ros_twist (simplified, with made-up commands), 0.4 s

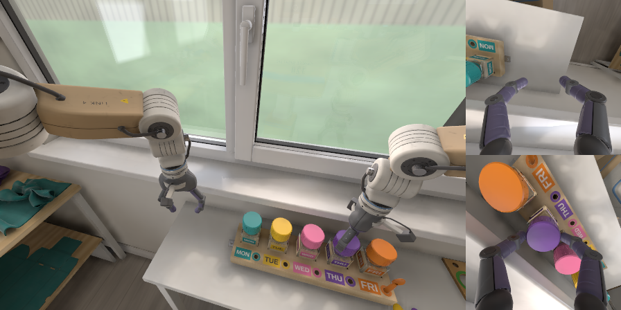R 386 -298 141, 0 0 -100, -61 79 0, 56, tips 0 -37 146, 0 36 147. L 436 156 183, 0 0 -100, 0 100 0, 54, tips 0 35 146, 0 -35 147. Base. Camera 108 3 639, 79 4 -61, 5 -100 0

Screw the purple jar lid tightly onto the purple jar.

right_twist: {linear: {x: 0.000, y: -0.001, z: -0.001}, angular: {x: 0.00, y: -0.01, z: 0.02}}
right_gripper: {position: 0.038}
right_thumb: {thumb_x: 0.000, thumb_y: 0.014, thumb_z: -0.003}
right_index: {index_x: 0.000, index_y: -0.022, index_z: -0.005}
left_twist: {linear: {x: 0.000, y: 0.000, z: 0.000}, angular: {x: 0.00, y: 0.00, z: 0.00}}
left_gripper: {position: 0.053}
left_thumb: {thumb_x: 0.000, thumb_y: 0.000, thumb_z: 0.000}
left_index: {index_x: 0.000, index_y: 0.000, index_z: 0.000}
cmd_vel: {linear: {x: 0.000, y: 0.000}, angular: {z: 0.000}}
